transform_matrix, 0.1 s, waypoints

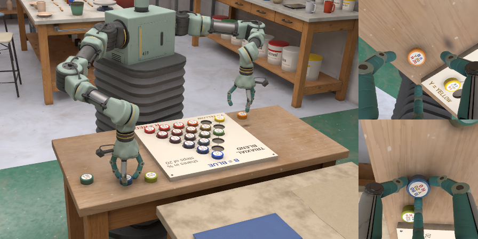R 531 -477 21, 0 0 -100, -70 71 0, 46, tips 0 -30 147, 27 16 147, -27 16 147. L 438 256 66, 0 0 -100, 87 -49 0, 91, tips 0 54 146, 46 -27 146, -46 -26 146. Base. Camera 1593 -1273 853, -65 63 -42, 69 73 4
right matrix: -0.710 -0.704 0.003 0.531 -0.704 0.710 -0.001 -0.477 -0.002 -0.003 -1.000 0.021; gripper: 0.046; thumb: 0.000 -0.030 0.147; index: 0.027 0.016 0.147; middle: -0.027 0.016 0.147
left matrix: 0.492 0.870 0.003 0.438 0.870 -0.492 0.002 0.256 0.003 0.002 -1.000 0.066; gripper: 0.091; thumb: 0.000 0.054 0.146; index: 0.046 -0.027 0.146; middle: -0.046 -0.026 0.146
base: 0.000 0.000 0.000

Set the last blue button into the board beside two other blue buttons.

right matrix: -0.705 -0.710 0.001 0.531 -0.710 0.705 -0.002 -0.477 0.001 -0.002 -1.000 0.023; gripper: 0.028; thumb: 0.000 -0.024 0.144; index: 0.019 0.011 0.144; middle: -0.019 0.011 0.144
left matrix: 0.484 0.875 0.001 0.438 0.875 -0.484 0.000 0.257 0.001 0.001 -1.000 0.066; index: 0.047 -0.026 0.146; middle: -0.047 -0.026 0.146
base: 0.000 -0.001 0.001
